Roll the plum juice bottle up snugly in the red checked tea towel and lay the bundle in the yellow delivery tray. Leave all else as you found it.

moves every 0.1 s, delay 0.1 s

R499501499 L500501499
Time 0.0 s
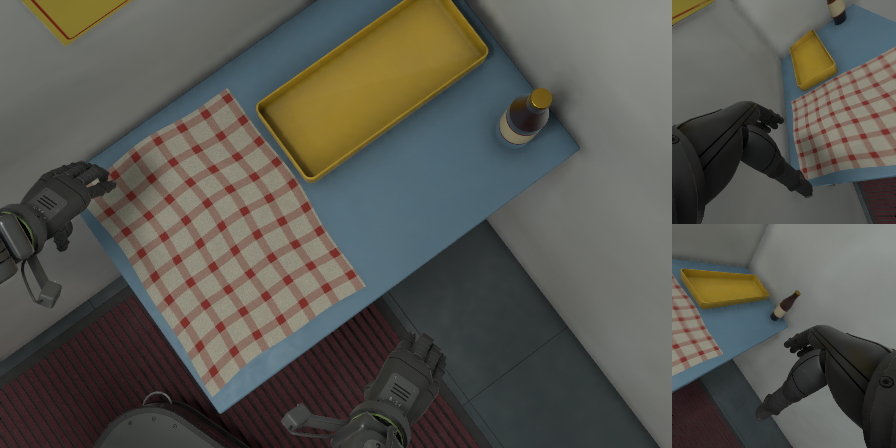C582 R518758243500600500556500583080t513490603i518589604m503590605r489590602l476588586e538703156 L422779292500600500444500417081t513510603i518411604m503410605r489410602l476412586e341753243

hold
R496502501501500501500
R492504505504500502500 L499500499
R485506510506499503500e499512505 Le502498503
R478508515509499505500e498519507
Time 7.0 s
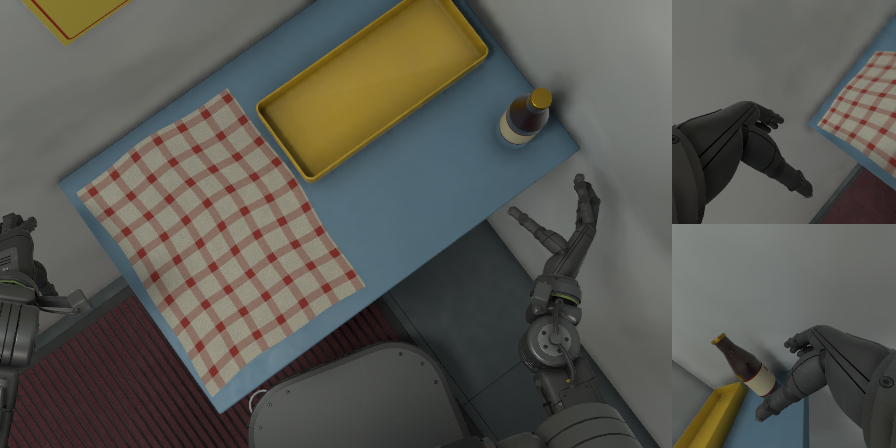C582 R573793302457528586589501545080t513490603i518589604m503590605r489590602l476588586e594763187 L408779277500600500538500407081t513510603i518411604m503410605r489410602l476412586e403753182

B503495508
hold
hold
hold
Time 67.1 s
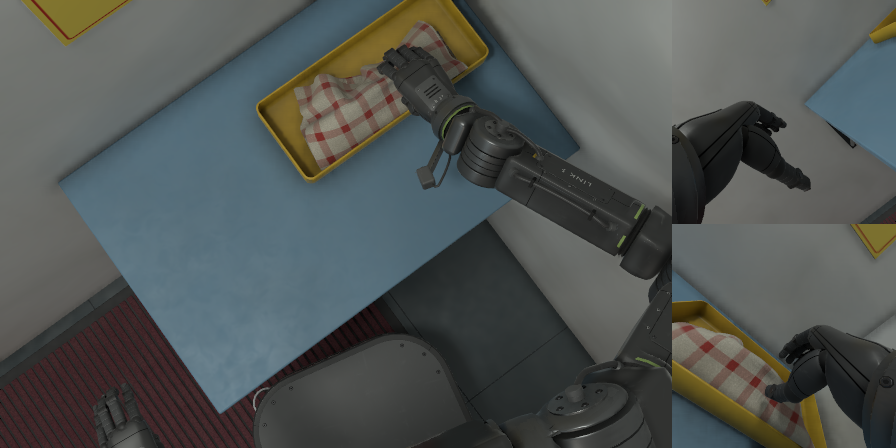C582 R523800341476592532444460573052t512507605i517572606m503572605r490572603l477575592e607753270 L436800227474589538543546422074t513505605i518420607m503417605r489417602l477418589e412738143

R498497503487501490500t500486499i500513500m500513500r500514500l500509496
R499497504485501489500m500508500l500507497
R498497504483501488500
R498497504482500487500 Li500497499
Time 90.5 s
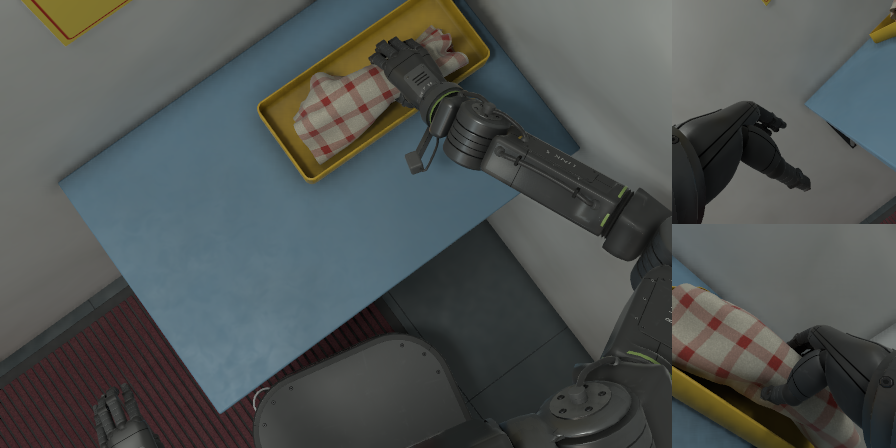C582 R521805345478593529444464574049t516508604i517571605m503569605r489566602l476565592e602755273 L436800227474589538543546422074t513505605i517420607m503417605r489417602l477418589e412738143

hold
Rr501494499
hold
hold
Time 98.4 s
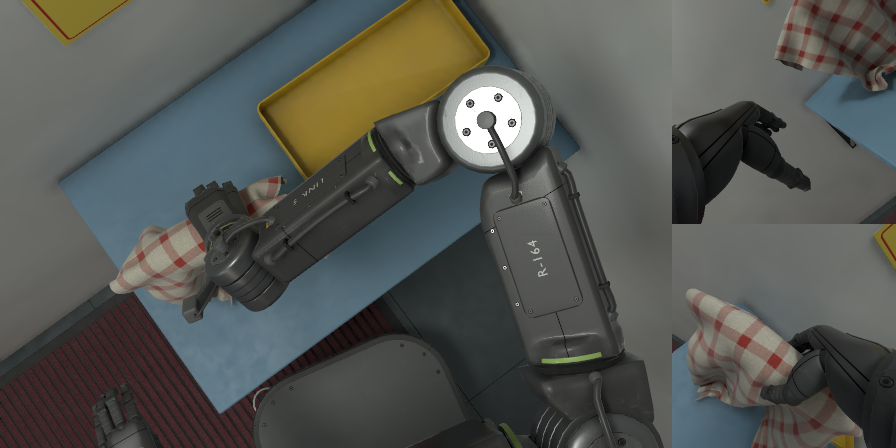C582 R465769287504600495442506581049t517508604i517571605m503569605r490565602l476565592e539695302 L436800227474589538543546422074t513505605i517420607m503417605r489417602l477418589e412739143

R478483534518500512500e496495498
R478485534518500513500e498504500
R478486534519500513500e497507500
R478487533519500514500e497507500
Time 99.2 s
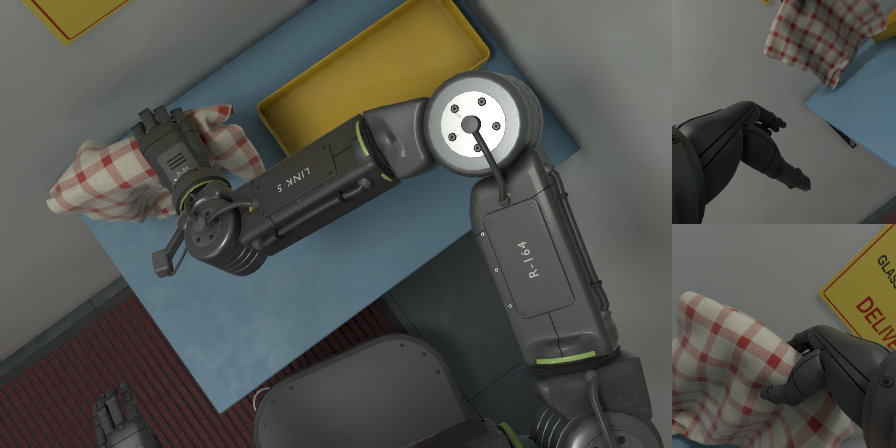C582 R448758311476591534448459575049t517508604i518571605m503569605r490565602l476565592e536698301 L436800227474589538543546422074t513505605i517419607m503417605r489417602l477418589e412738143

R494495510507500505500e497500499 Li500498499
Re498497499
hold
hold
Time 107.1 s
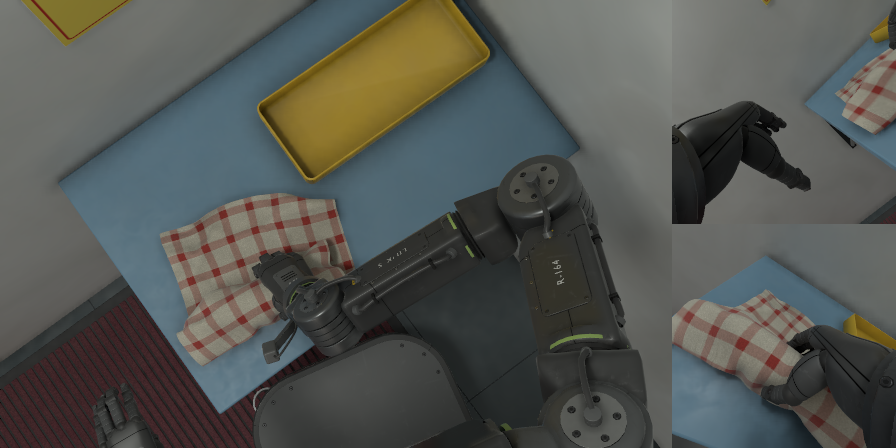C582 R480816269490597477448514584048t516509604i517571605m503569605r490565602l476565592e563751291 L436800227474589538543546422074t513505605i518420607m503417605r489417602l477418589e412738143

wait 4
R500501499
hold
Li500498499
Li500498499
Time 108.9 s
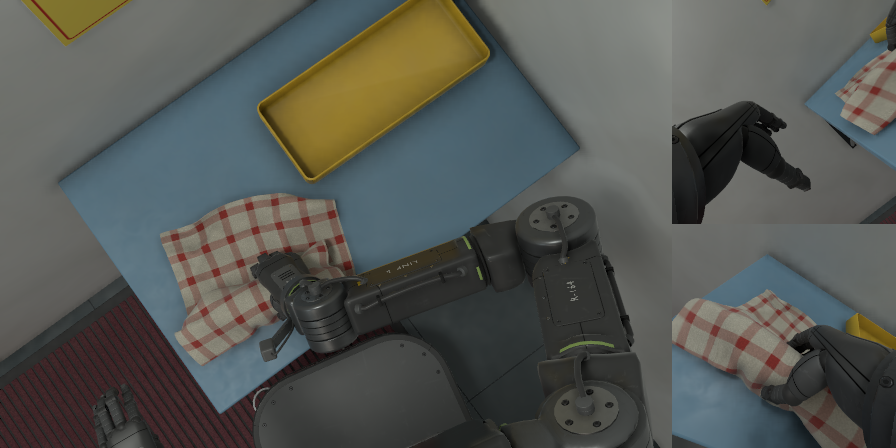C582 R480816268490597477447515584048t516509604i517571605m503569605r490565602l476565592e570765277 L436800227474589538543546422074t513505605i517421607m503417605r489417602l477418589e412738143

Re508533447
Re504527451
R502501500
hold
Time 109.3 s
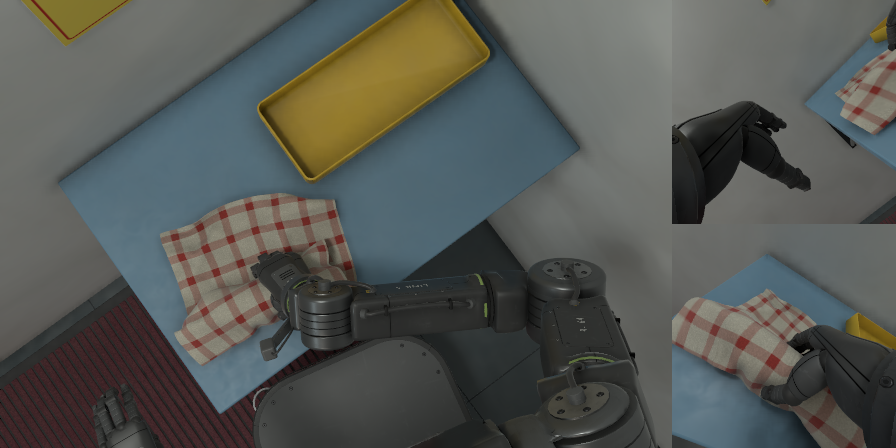C582 R480816269490597477447515584048t516509604i517571605m503569605r490565602l476565592e573773264 L436800227474589538543546422074t513505605i517420607m503417605r489417602l477418589e412738143

hold
hold
hold
R501502499t500541487i500475495r500495499
Rt499528495i500486499m500495499r500502500l500504501
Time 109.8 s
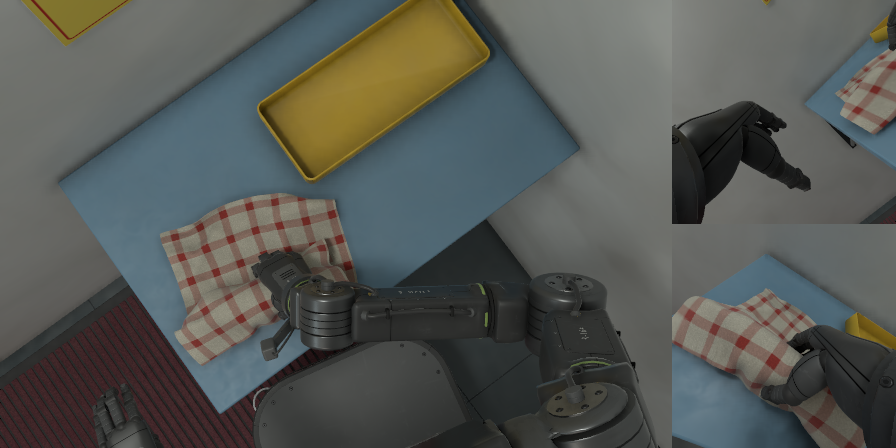C582 R480816269490597477447514584048t516509604i518571605m503569605r490565602l476565592e573775260 L436800227474589538543546422074t513505605i517420607m503417605r489417602l477418589e412738143

R501499499503501500500t497503501i500502501m500507500r500509500l500511499
R501495498507502501500t497488500i500510500m500514500r500513500l500516497
R501489497513503502500t497486500i500511500m500513500r500515499l501513496
R502485496517503503500t498486499i500510499r500512499
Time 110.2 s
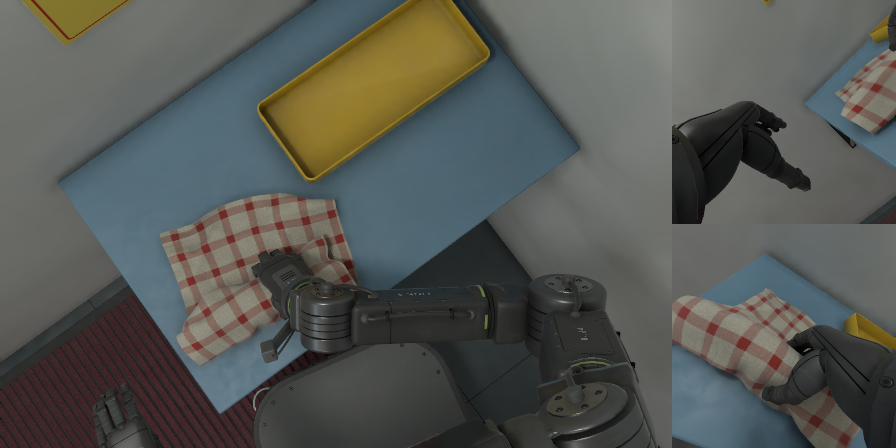C582 R480815269489598481448511585060t513504605i518577606m503578606r489576602l476578590e573775259 L436800227474589538543546422074t513505605i517420607m503417605r489417602l477418589e412738143

R502483495520504503500t499494499i500504499m500503499r500506500l500503499e501507481
R502482495520504503500t500499500r500501500e500509475
R502485496517504503500t501501500i500499500m500499500e500509473
R502488497513503502500e500507478
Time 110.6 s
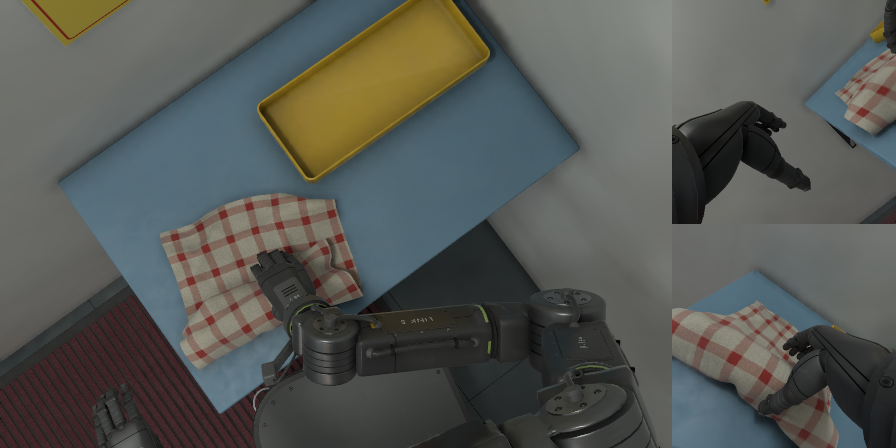C582 R480810268485599502452491587076t512495604i518583605m503583605r489584602l477584588e574778252 L436800227474589538543546422074t513505605i517420607m503417605r489417602l477418589e412738143

R502494498508502501500
hold
hold
Li500497499
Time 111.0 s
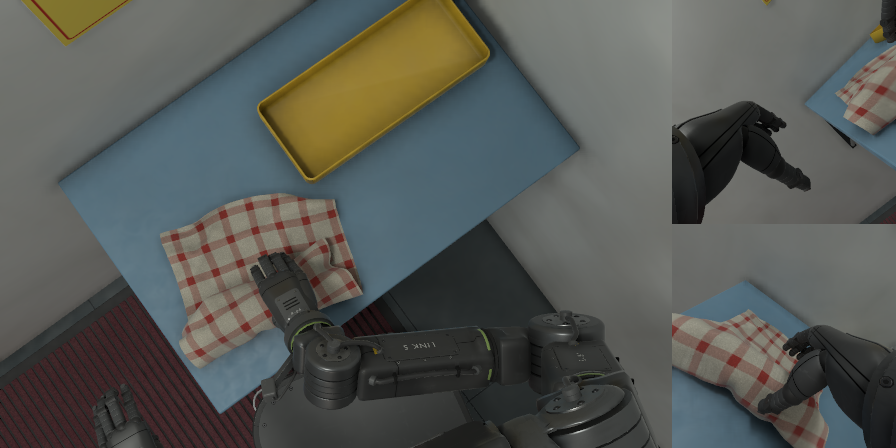C582 R480807268484598511454482587074t513496604i518583605m503583605r489583602l476583588e574779249 L436800227474589538543546422074t513505605i517420607m503417605r489417602l477418589e412738143

hold
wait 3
Rt503502501i500502500
Rt525517501i501511496m500507500r500502500
Rt545540491i503522490m500517498r499512498l498503498
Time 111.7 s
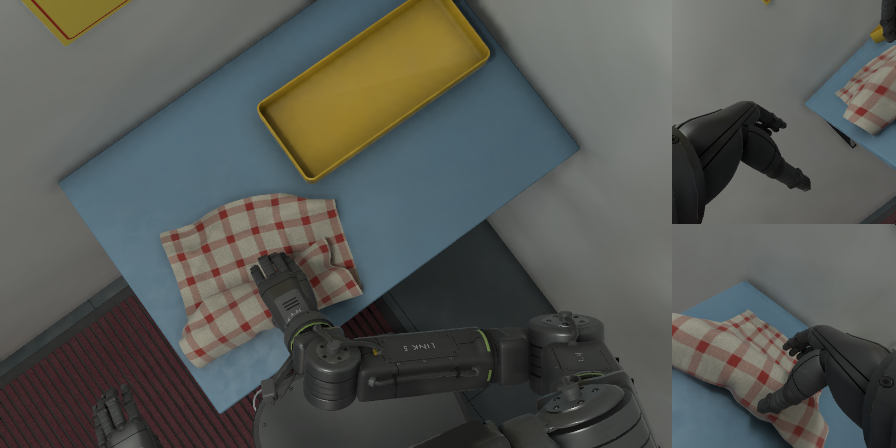C582 R480807268484598511454482587074t519499605i518586605m503584605r489584602l476583588e574779249 L436800227474589538543546422074t513505605i517420607m503417605r489417602l477418589e412738143

Rt546562475i504530482m501535489r498526491l495510493
Rt520571461i504526481m501537483r497531484l492516488
Rt493557465i502516486m501524487r497521488l492516486
Rt481535479m500510492r498514488
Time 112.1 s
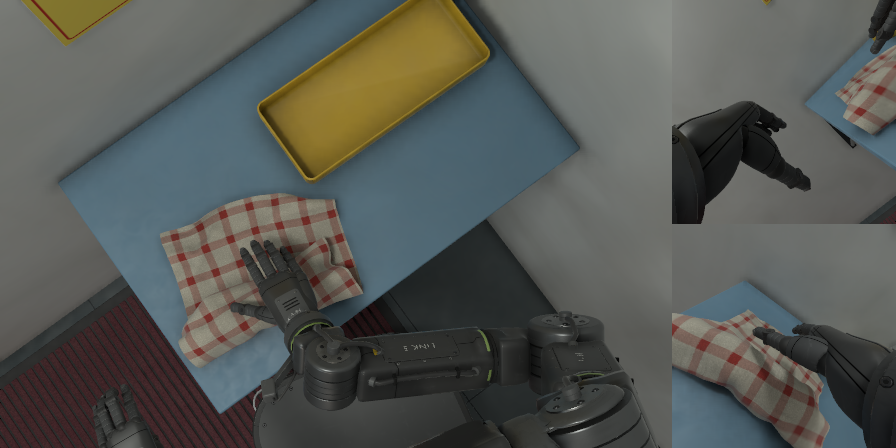C582 R480807268484598511454482587035t562572571i522617585m504623592r487614589l470596580e574779249 L436800227474589538543546422074t513505605i517420607m503417605r489417602l477418589e412738143

Rt487513492i500503496m500506494r499507493
Rt493505498
Rt496502500
Rl499503497
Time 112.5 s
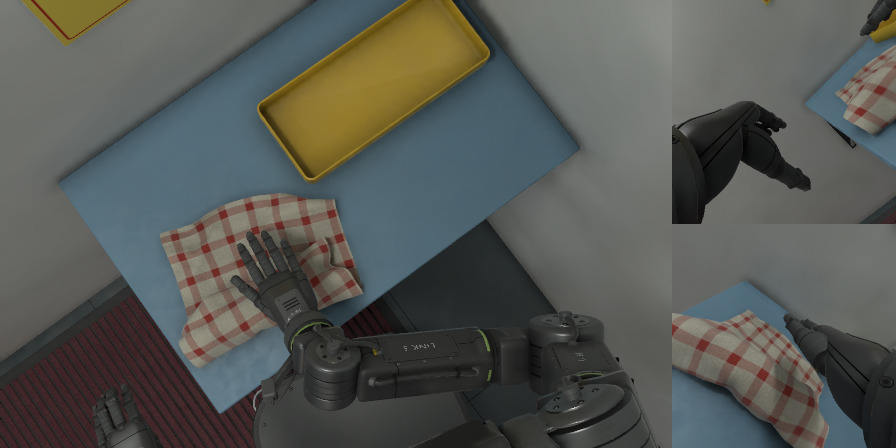C582 R480807268484598511454482587025t548586563i522620581m504629586r485621582l468599576e574779249 L436800227474589538543546422074t513505605i517420607m503417605r489417602l477418589e412738143

R501502498502500501500t499501499l499504495
R502505495504501501500e501502489
R504510490508502502500t501500499e504504478
R506515483512503502500t499500500e506506466
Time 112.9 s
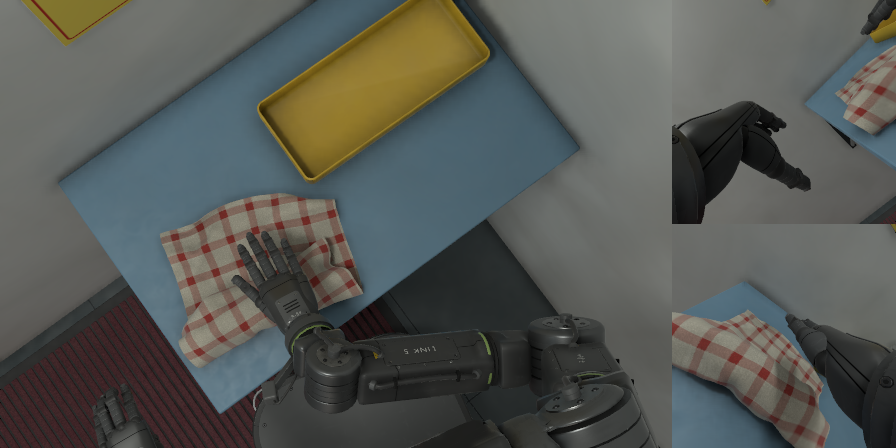C582 R480808267484598514454480587025t547587562i522620581m504629586r485621582l467602574e574779248 L436800227474589538543546422074t513505605i517420607m503417605r489417602l477418589e412738143

R508519478516503502500t499500500e507505458
R509521475518504503500e507504454
R508522476517503503500e505502455
R506522481513502502500t501500500e503500461
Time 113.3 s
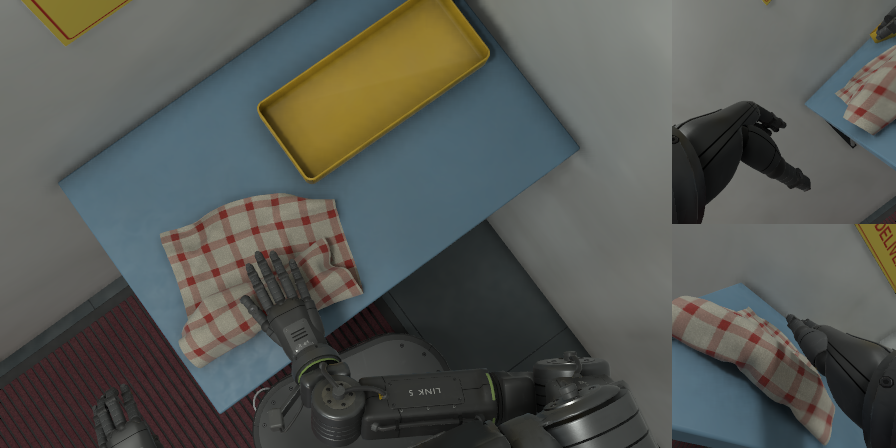C582 R483813261482594530459465584025t546587562i522620581m504629586r485621582l467602574e576780236 L436800227474589538543546422074t513505605i517420607m503417605r489417602l477418589e412738143

R504522488508501501500e501499469
R503521494e499499478
R502517498e499499485 Li500497499
R501511499
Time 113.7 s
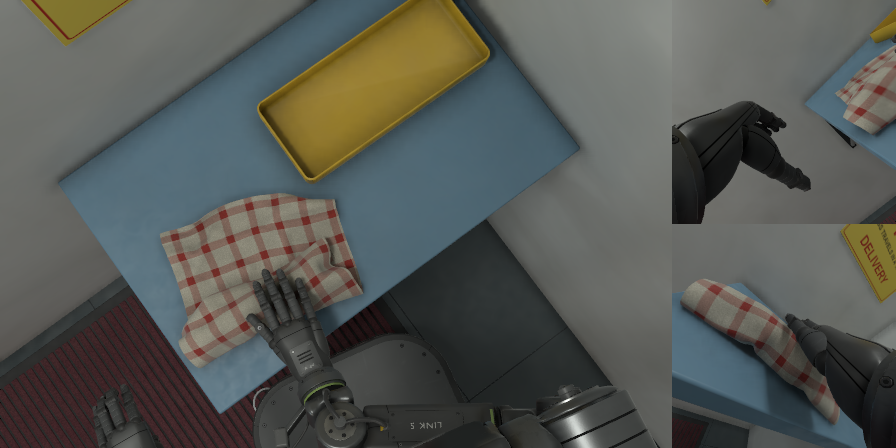C582 R484820257481590539460456581025t547587562i522620581m504629586r485621582l467602574e577780224 L436800227474589538543546422074t513505605i517420607m503417605r489417602l477418589e412738143

R501506500
Rl500499500
Rl500499500
Rl500499500
Rl499500499
Rl499500498
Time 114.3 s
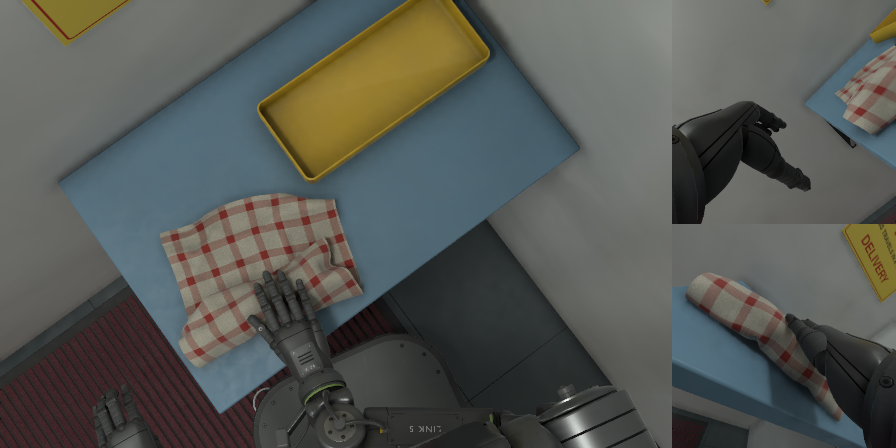C582 R484821257481590540460456580025t547587562i522620581m504629586r485621582l467604571e577780223 L436800227474589538543546422074t513505605i517420607m503417605r489417602l477418589e412738143

Rl499500498
Rl500499499
Rl500499499
Rl499500498
Rl499500497
Rl499501496
Rl499501495
Rl500501497
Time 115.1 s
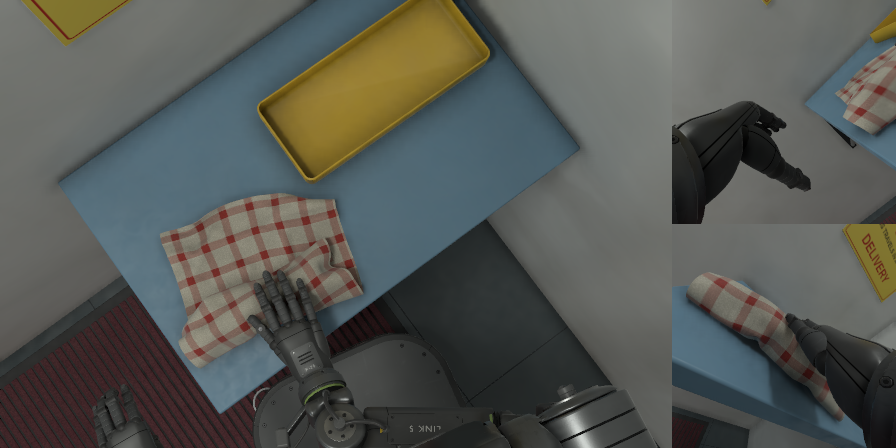C582 R484821257481590539460456581024t547587562i522620581m504629586r485621582l466604569e577780223 L436800227474589538543546422074t513505605i517420607m503417605r489417602l477418589e412738143

Rt499500501l500500502
Rl501499504
R500501502
R497502509t501499501l501498503
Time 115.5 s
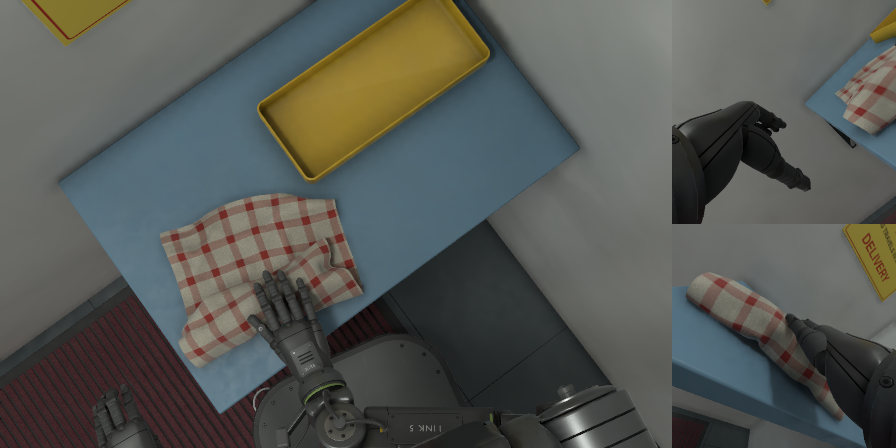C582 R484821257481590539460456581024t547587562i522620581m504629586r485621582l466604570e577780223 L436800227474589538543546422074t513505605i517420607m503417605r489417602l477418589e412738143

R493502517
R489503525
R486504531t499500501
R484504534t500499501
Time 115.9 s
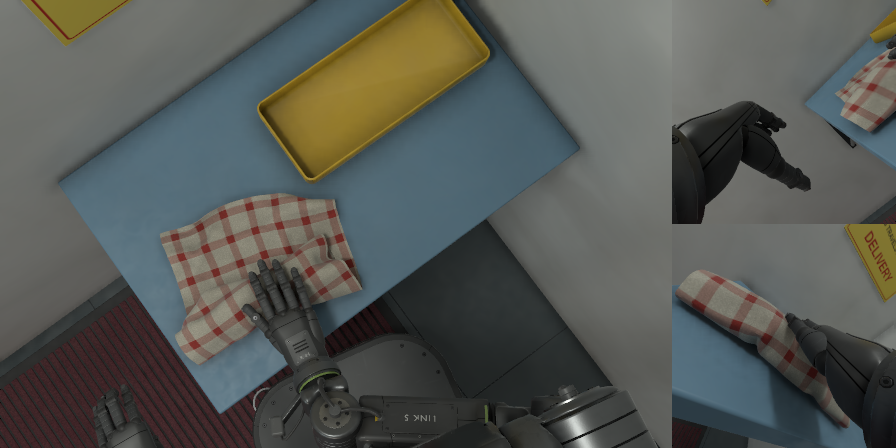C582 R481821264480590539460456581024t548588561i522620581m504629586r485621582l467603571e574781226 L436800227474589538543546422074t513505605i517420607m503417605r489417602l477418589e412738143

R484504535
R485504536t500498502
R485505536t500498503e482502522
R484505536t501498504e482501522
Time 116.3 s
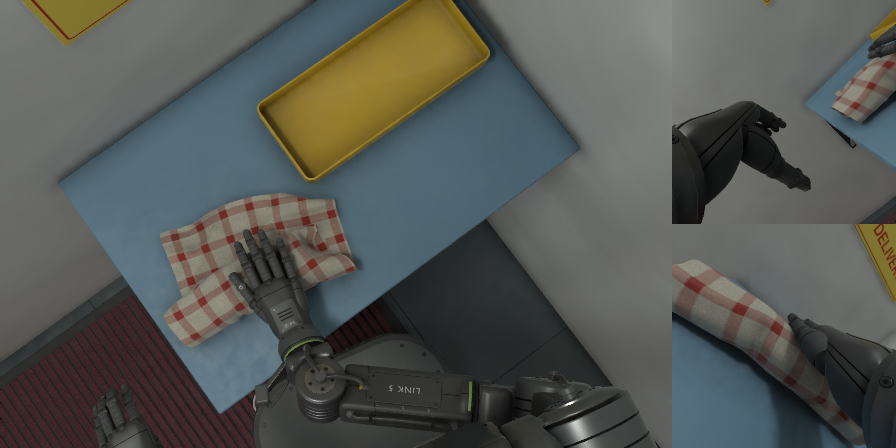C582 R476821273480590539461456581023t545588561i522620581m504629586r485621582l467603571e570782230 L436800227474589538543546422074t513505605i517419607m503417605r489417602l477418589e412738143

R484505535t503497504e482500522
R484505536t500498503e481499521
R485506536t500499502e481498521
R485507536
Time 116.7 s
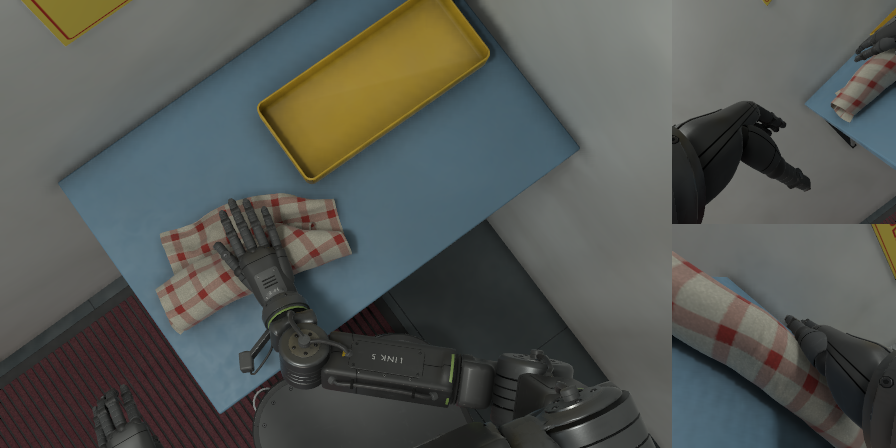C582 R470821285480590539460457581025t546586564i522620581m504629586r485621582l467603571e562782239 L436800227474589538543546422074t513505605i517419607m503417605r489417602l477418589e412739143

R485507535
R487507532t501500500
R490506527t502500499
R494506518t501500499 Li500498499
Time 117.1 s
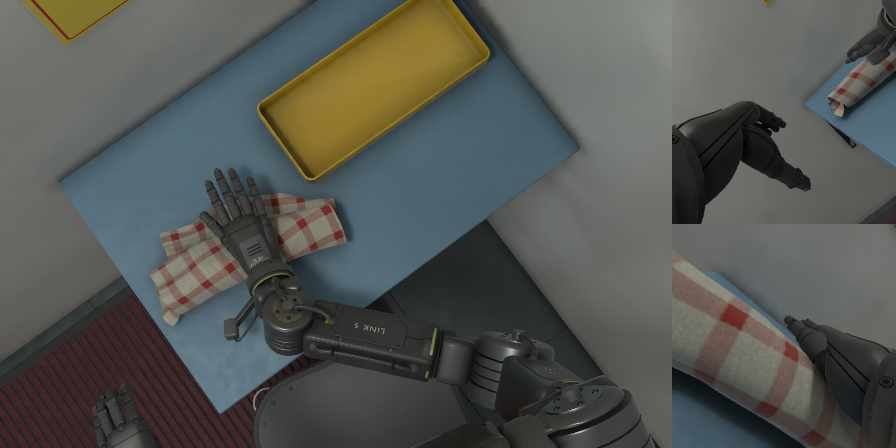C582 R465821295481591538460457581026t547586564i522620581m504629586r485621582l467603571e556780244 L436800227474589538543546422075t513505605i517419607m503417605r489417602l477418589e412739143

Rt499501499 Li501497499
Rt500501499
Rt500501498
hold
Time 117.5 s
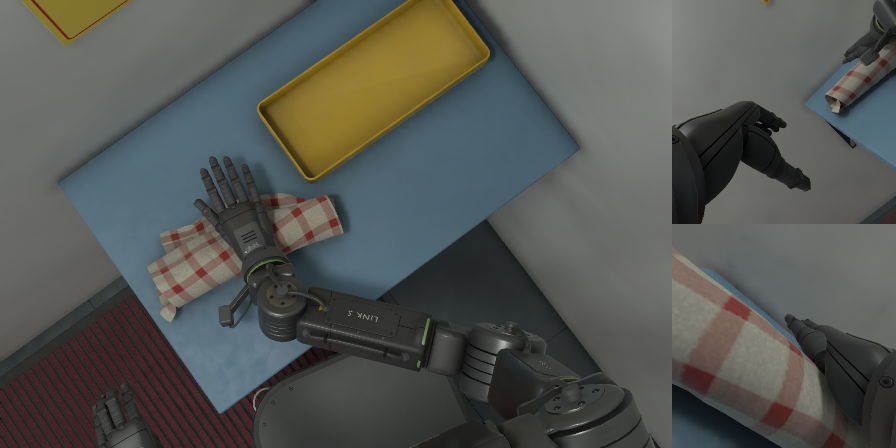C582 R464822298481591538460457581025t548587563i522620581m504629586r485621582l467603571e554780245 L436800227474589538543546422074t513505605i518420607m503417605r489417602l477418589e412739143

Rt501500499 Li500496498
hold
R502498499t501499500
R502490497t499500500
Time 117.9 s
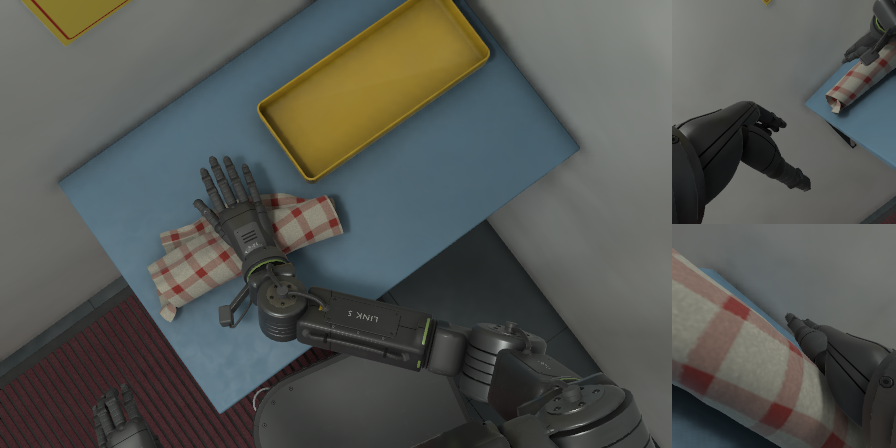C582 R464822298481590538460457581025t548587562i522620581m504629586r485621582l467603571e555780245 L436800227474589538543546422074t513505605i518419607m503417605r489417602l477418589e412739143

R507485487
R514484473t499500501e520503487
R521488458e527504479
R525492449e530504473
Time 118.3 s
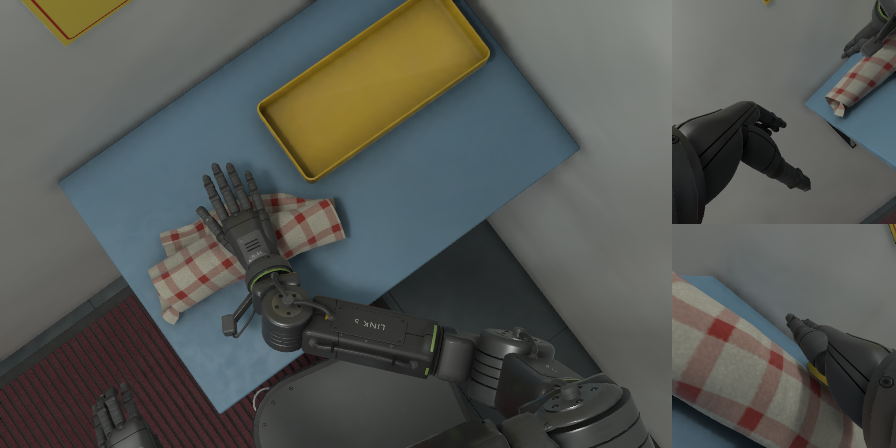C582 R467817291481590539460457581025t547587562i522620581m504629586r485621582l467603571e560781242 L436800227474589538543546422074t513505605i518419607m503417605r489417602l477418589e412738143

R524499450e527503472
R520506459e521501476
R514513472e513500484
R508518485
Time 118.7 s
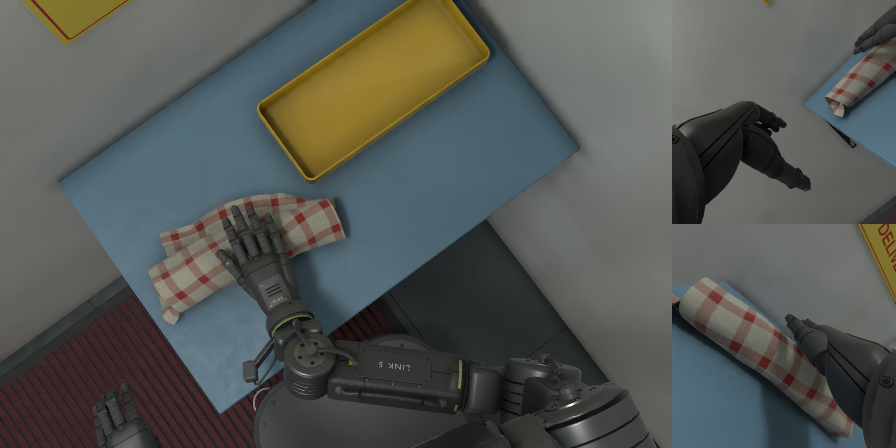C582 R474817277481590539460456581025t547587563i522620581m504629586r485621582l467603571e567782234 L436800227474589538543546422074t513505605i518419607m503417605r489417602l477418589e412738143

R504517494
hold
R501506499
hold
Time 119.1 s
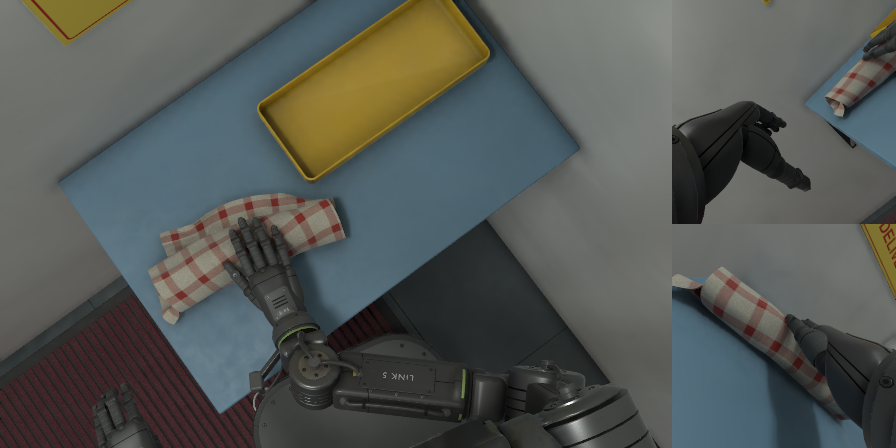C582 R475821276481590539460456581025t547587563i522620581m504629586r485621582l467604571e568782233 L436800227474589538543546422075t513505605i518419607m503417605r489417602l477418589e412738143

hold
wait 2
R500502502l500499502
R497502507
R494503514
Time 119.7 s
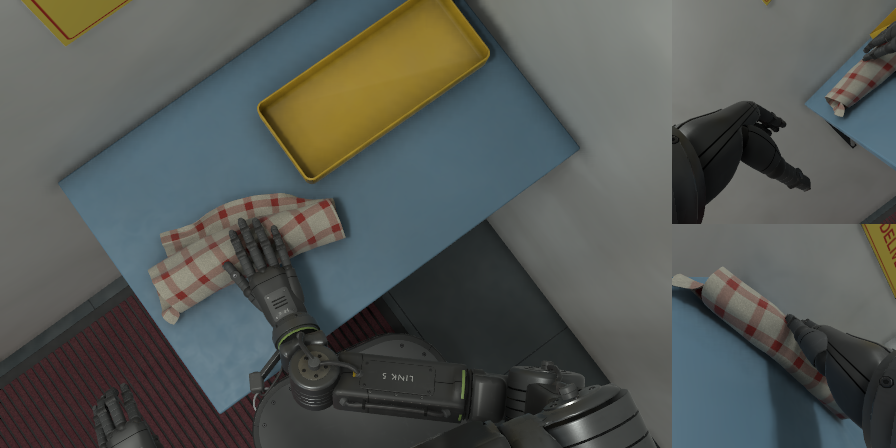C582 R475821276481590539460456581025t547587563i522620581m504629586r485621582l467604570e567782233 L436800227474589538543546422075t513505605i518419607m503417605r489417602l477418589e412738143

R490503522l500498502
R488504528
R486504532t500500501
R486504533
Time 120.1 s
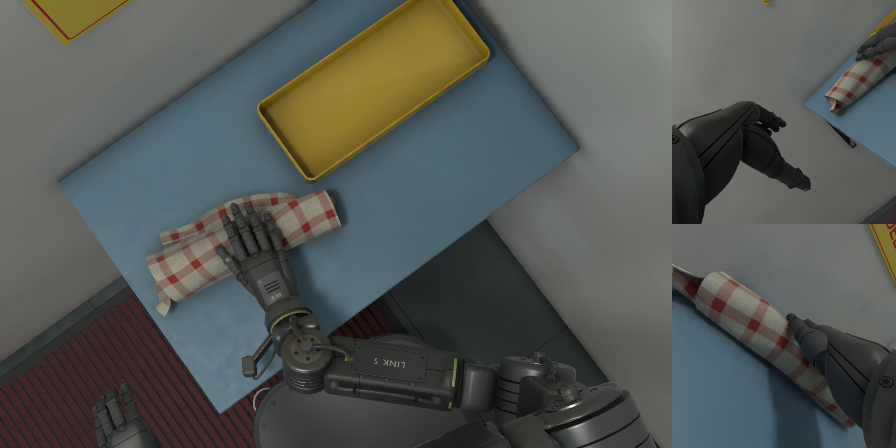C582 R471821284480590539460456581024t546588561i522620581m504629586r485621582l467602572e563782237 L436800227474589538543546422075t513505605i518418607m503417605r489417602l477418589e412738143

R486504533t500499503l500501499
R486503533e482497521
R486504533t501498503e482496522
R486505532t499499503e482495522
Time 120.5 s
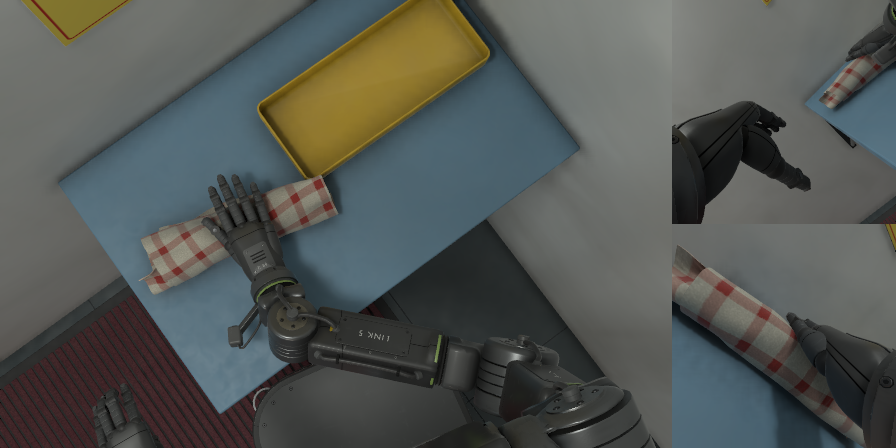C582 R466821294480590539461456581024t547588561i522620581m504629586r485621582l467603571e557781243 L436800227474589538543546423075t513505605i518418606m503417605r489417602l477418589e412739143

R487505530t500498503
R490505525t500498503
R494506517t501498503 Li500498499
Rt502498502 Li500498499
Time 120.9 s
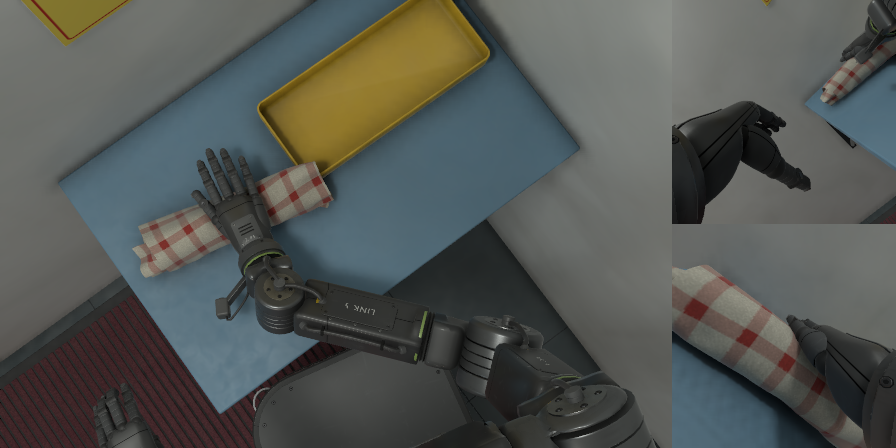C582 R462821301480590539461456581024t545587563i522620581m504629586r485621582l467603571e553779248 L436800227474589538543546422075t513505605i518418606m503417605r489417602l477418589e412739143

hold
hold
R501506501t502499500
hold
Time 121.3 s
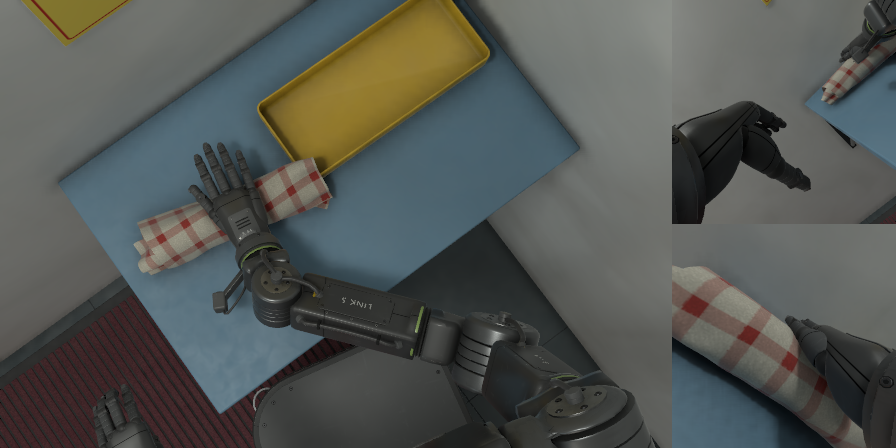C582 R462821303480590538461457581025t546586564i522620581m504629586r485621582l467603571e552779249 L436800227474589538543546422074t513505605i518419607m503417605r489417602l477418589e412739143

Rt502500499
hold
Rt502500499
Rt501500499
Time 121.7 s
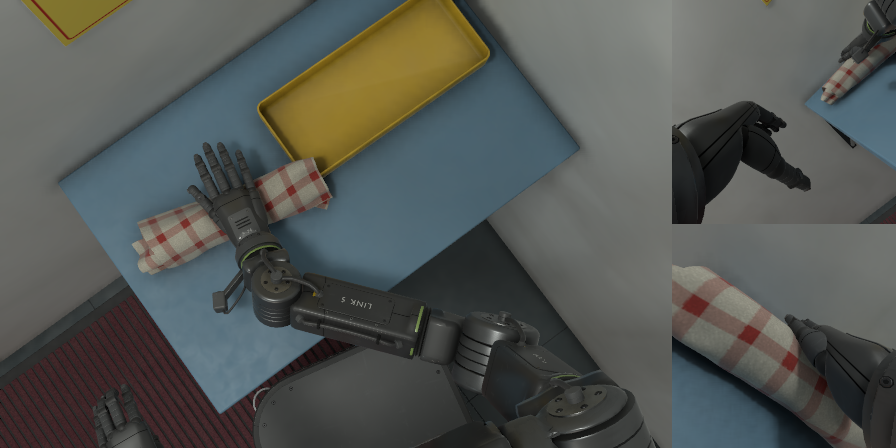C582 R461821303480590539461457581025t547587563i522620581m504629586r485621582l467603571e552779249 L436800227474589538543546422074t513505605i518419607m503417605r489417602l477418589e412738143

Rt502500499
hold
Rt501500500
Rt501500500
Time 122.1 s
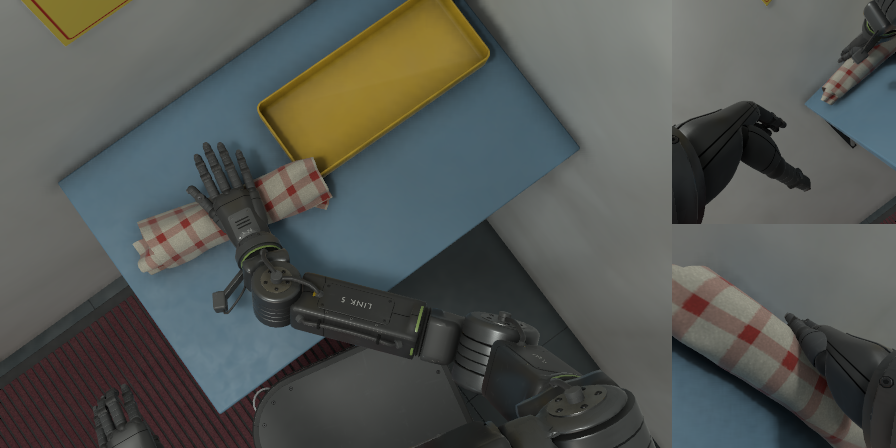C582 R462821303480590539461457581025t549587562i522620581m504629586r485621582l467603571e552779249 L436800227474589538543546422074t513505605i518419607m503417605r489417602l477418589e412739143

Rt499500500
hold
hold
Rt501499501
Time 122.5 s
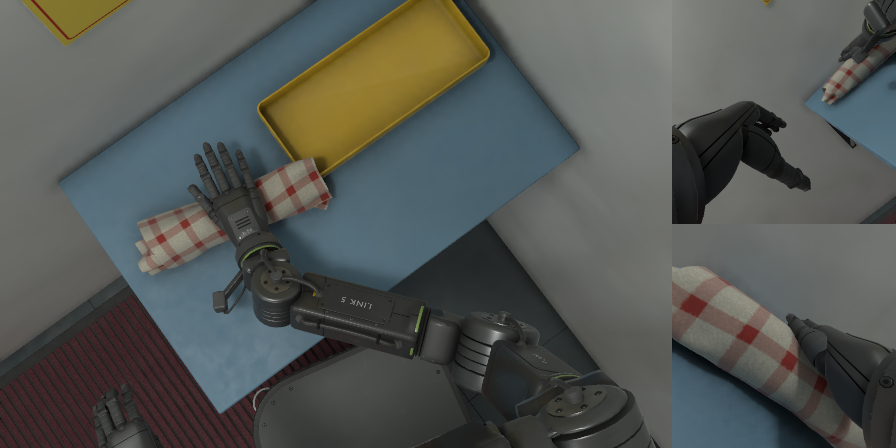C582 R462821303480590539461457581024t546588562i522620581m504629586r485621582l467603571e552779249 L436800227474589538543546422074t513505605i518419607m503417605r489417602l477418589e412739143

hold
hold
hold
hold
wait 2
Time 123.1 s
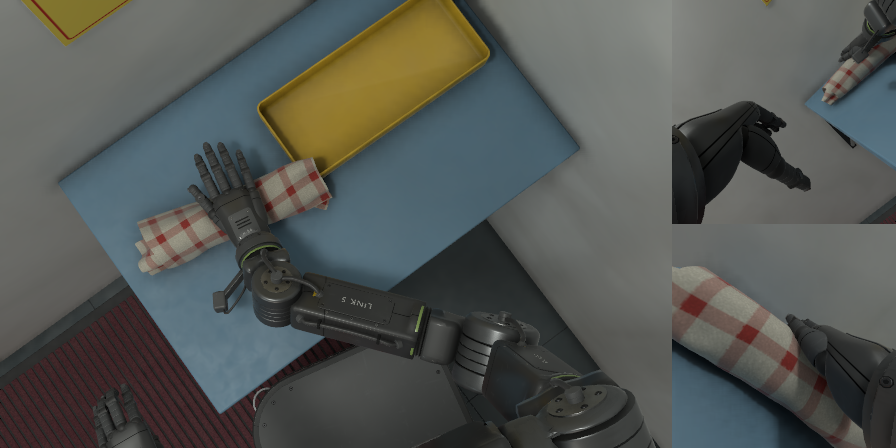C582 R462821303480590538461457581025t546587562i522620581m504629586r485621582l467603571e552779249 L436800227474589538543546422075t513505605i518419607m503417605r489417602l477418589e412738143

hold
R500498500
R500490500
R500479498498500498500t502499500
R500470495495500497500t501500500
R501466490489500495500t500501500 Li500497499
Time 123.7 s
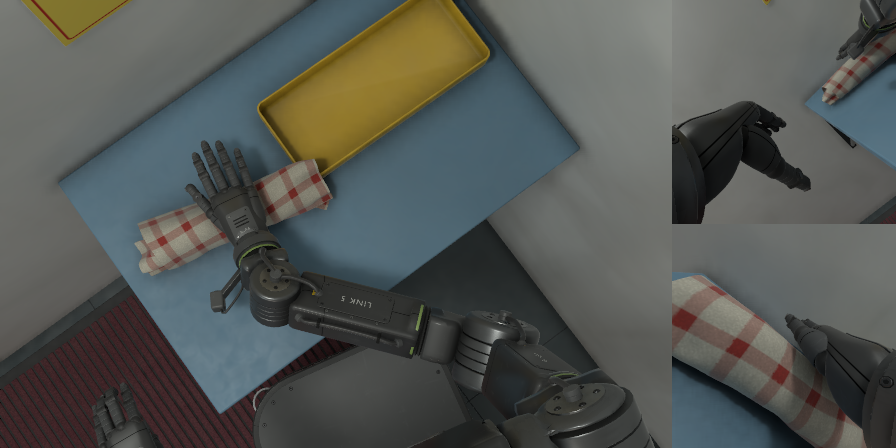C582 R461817303481591538460458581025t548587563i522620581m504629586r485621582l467603571e552779249 L436800227474589538544546422075t513505605i518419607m503417605r489417602l477418589e412739143

R501467486485500493500
R501470484484500492500
R500473485484500492500e487495507
R500479488487500494500
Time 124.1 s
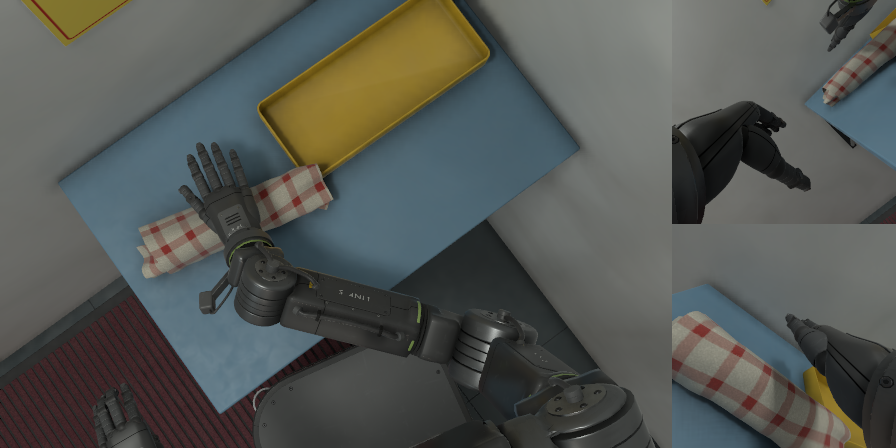C582 R462806297489597522458476587025t547587562i522620581m504629586r485621582l467603571e550778250 L436800227474589538543546422075t513505605i518419607m503417605r489417602l477418589e412738143

R501484491490499495500
R501491494
hold
hold
